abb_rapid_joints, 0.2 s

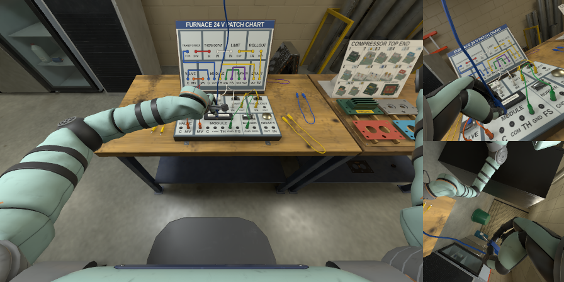R joints 97 53 -29 84 139 -85 -58, 510 -64 586, 72 51 -47, -57 82 1, 3, tips 15 27 90, 16 48 91, 6 38 53. L joints 71 35 -61 105 55 -88 117, 546 -18 183, 17 -35 -92, -99 -6 -16, 4, tips 12 -29 104, 20 -48 106, 5 -44 104. Torso joints 274. Base. Head 0 49. Camera 124 -2 572, 58 0 -81, 0 -100 0
T_ROB_R: MoveAbsJ [96.7,52.7,-28.5,83.7,138.5,-84.9,-58.2], vmax, fine, tool0;
T_ROB_R: g_MoveTo 2.6;
T_ROB_R: Set_thumb [14.8,27.5,90.2];
T_ROB_R: Set_index [16.1,47.7,91.4];
T_ROB_R: Set_middle [5.6,37.7,52.5];
T_ROB_L: MoveAbsJ [70.5,34.7,-60.6,104.7,55.2,-87.7,117.2], vmax, fine, tool0;
T_ROB_L: g_MoveTo 4.4;
T_ROB_L: Set_thumb [12.3,-28.8,103.8];
T_ROB_L: Set_index [19.9,-47.7,105.7];
T_ROB_L: Set_middle [4.7,-43.8,104.3];
Set_torso [274.4];
Set_base [0.0,0.0,0.0];
Set_head [0.0,48.8];

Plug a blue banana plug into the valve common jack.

T_ROB_R: MoveAbsJ [96.8,52.8,-28.5,83.7,138.5,-84.9,-58.1], vmax, fine, tool0;
T_ROB_R: g_MoveTo 0.0;
T_ROB_R: Set_thumb [15.4,34.7,87.1];
T_ROB_R: Set_index [16.9,41.0,88.6];
T_ROB_L: MoveAbsJ [70.5,34.7,-60.6,104.8,55.2,-87.8,117.3], vmax, fine, tool0;
T_ROB_L: g_MoveTo 0.0;
T_ROB_L: Set_thumb [13.6,-38.4,100.6];
T_ROB_L: Set_index [18.7,-40.2,103.0];
T_ROB_L: Set_middle [4.7,-41.7,103.7];
Set_base [0.1,0.0,0.0];
Set_head [0.1,48.7];
